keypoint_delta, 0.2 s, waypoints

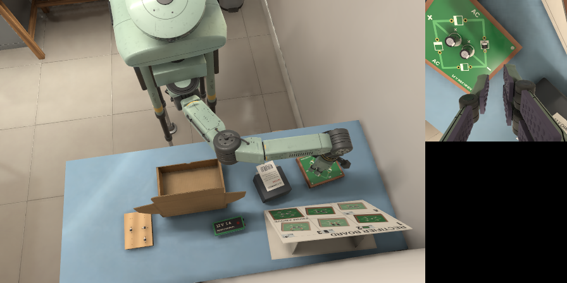R 388 1137 377, -2 100 -2, -48 -2 -88, 17. Base. Camera 1265, -2 92 40, 100 2 0

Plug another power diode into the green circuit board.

R444468497501500497492498493 B500500500
